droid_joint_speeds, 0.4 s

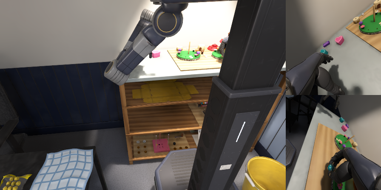R joints 81 85 -101 103 111 -54 -51, 411 -266 929, 0 -1 -100, 46 89 0, 17, tips 15 28 124, 24 61 126, 6 61 125, -9 40 59, -21 40 54. L joints 71 46 -73 130 36 -97 32, 407 233 975, 0 0 -100, -100 0 0, 96, tips 15 12 123, 21 -106 124, 4 -106 125, -13 -107 122, -28 -104 102. Torso joints 585. Base. Camera -532 367 1303, 83 -8 -55, -11 -99 -3

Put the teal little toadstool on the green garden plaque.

[-0.74, 0.02, 0.13, -0.24, -0.01, -0.02, 0.20, 0.98, 0.000, 0.003, 0.000, -0.001, -0.002, -0.001, -0.001, -0.002, -0.001, -0.001, 0.003, -0.006, -0.001, 0.004, -0.007, 0.02, -0.02, -0.03, 0.01, -0.02, 0.01, -0.01, 0.00, 0.000, 0.000, 0.000, 0.000, 0.000, 0.000, 0.000, 0.000, 0.000, 0.000, 0.000, 0.000, 0.000, 0.000, 0.000, 0.005, 0.000, 0.000, 0.000]
